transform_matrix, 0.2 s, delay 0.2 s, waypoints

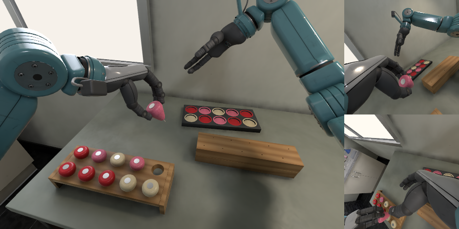R 595 -202 285, -33 88 -34, 72 0 -70, 66, tips 15 7 124, 21 87 126, 4 87 125. L 501 -68 225, -3 -44 -90, -72 63 -29, 33, tips 15 -20 124, 24 -68 125, 6 -67 126. Base. Head -16 38. Camera 191 -24 442, 76 -22 -61, -28 -96 0
right matrix: 0.615 0.716 -0.330 0.595 0.473 0.000 0.881 -0.202 0.631 -0.698 -0.339 0.285; gripper: 0.066; thumb: 0.015 0.007 0.124; index: 0.021 0.087 0.126; middle: 0.004 0.087 0.125
left matrix: -0.691 -0.723 -0.028 0.501 -0.640 0.629 -0.442 -0.068 0.337 -0.288 -0.896 0.225; gripper: 0.033; thumb: 0.015 -0.020 0.124; index: 0.024 -0.068 0.125; middle: 0.006 -0.067 0.126
base: 0.000 0.000 0.000
head: -0.281 0.662

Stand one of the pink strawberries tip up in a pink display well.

right matrix: 0.748 0.605 -0.272 0.606 0.262 0.108 0.959 -0.200 0.610 -0.789 -0.078 0.294; gripper: 0.067; thumb: 0.015 0.006 0.124; middle: 0.004 0.088 0.126
left matrix: -0.603 -0.798 -0.008 0.531 -0.584 0.449 -0.676 -0.075 0.543 -0.403 -0.737 0.257; gripper: 0.019; thumb: 0.016 -0.032 0.122; index: 0.023 -0.062 0.124; middle: 0.006 -0.060 0.124
head: -0.283 0.660
